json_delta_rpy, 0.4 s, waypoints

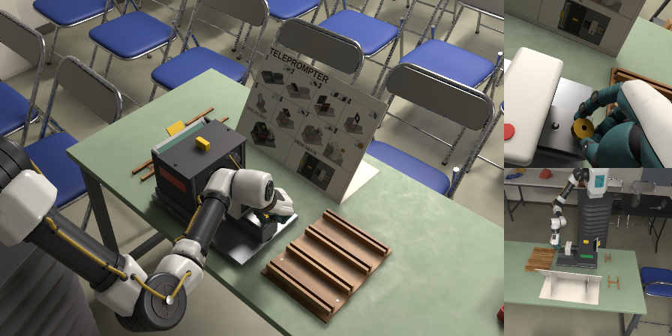R 446 -445 95, -1 27 -96, 85 -51 -15, 1, tips 11 42 120, 30 70 127, 4 45 119, -10 40 59, -21 38 54. Base. Camera -333 -744 1067, 66 28 -69, 39 -92 0

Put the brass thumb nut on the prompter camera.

{"arm": {"position": {"x": 1.1, "y": -4.7, "z": -0.3}, "rotation": {"roll": -0.6, "pitch": 2.4, "yaw": -7.5}, "grip": 0.00, "thumb": {"thumb_x": 8.7, "thumb_y": 25.6, "thumb_z": -13.2}, "index": {"index_x": -8.9, "index_y": -27.5, "index_z": -9.7}, "middle": {"middle_x": 1.1, "middle_y": -4.0, "middle_z": -3.2}, "ring": {"ring_x": -0.2, "ring_y": 0.3, "ring_z": -0.4}, "little": {"little_x": 0.5, "little_y": -0.1, "little_z": 0.1}}, "base": {"forward": 0.0, "left": -0.1, "turn_left": 0.0}}
